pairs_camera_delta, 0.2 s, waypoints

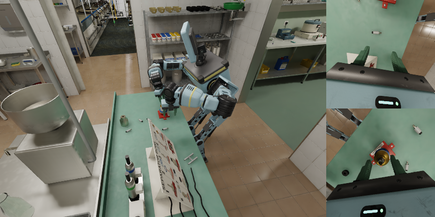R 1 -61 1253, 26 80 53, -34 59 -73, 53. L 44 37 1057, 0 70 71, 99 -9 9, 62. Base. Camera 875, -2 -78 -62

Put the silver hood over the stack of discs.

R: position x=+0 y=-35 z=-12 rotation rx=+0.3 ry=-2.1 rz=+0.2 grip=+5 | L: position x=-52 y=-3 z=+18 rotation rx=+2.7 ry=-12.2 rz=-7.7 | base forward=+0 left=+0 turn_left=+0.0
